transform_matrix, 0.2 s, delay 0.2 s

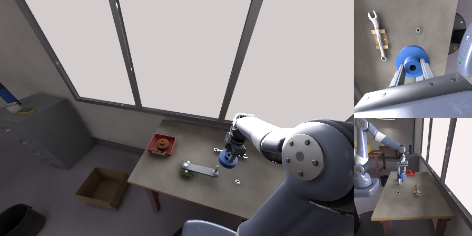R 434 14 178, -1 0 -100, -97 -24 1, 41. Base. Camera 24 177 706, 75 21 -62, 27 -96 0
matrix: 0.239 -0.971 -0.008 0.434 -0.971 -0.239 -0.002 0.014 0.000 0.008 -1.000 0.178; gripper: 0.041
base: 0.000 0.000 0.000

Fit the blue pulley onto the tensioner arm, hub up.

matrix: 0.247 -0.969 -0.008 0.403 -0.969 -0.247 -0.002 0.056 0.000 0.008 -1.000 0.175; gripper: 0.001
